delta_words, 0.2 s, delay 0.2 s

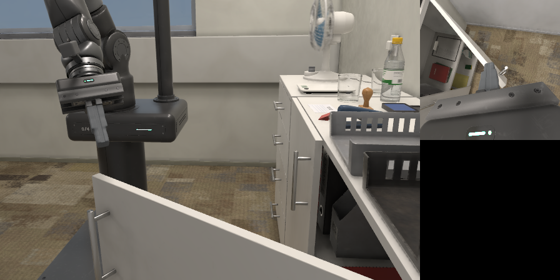R -193 188 622, 30 75 -59, -92 7 -38, 0. Camera 1069, -1 30 95, 100 2 0

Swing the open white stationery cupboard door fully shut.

R left 27 down 9 near 22 tipnear 3 ccw 16 tipright 1 open 1
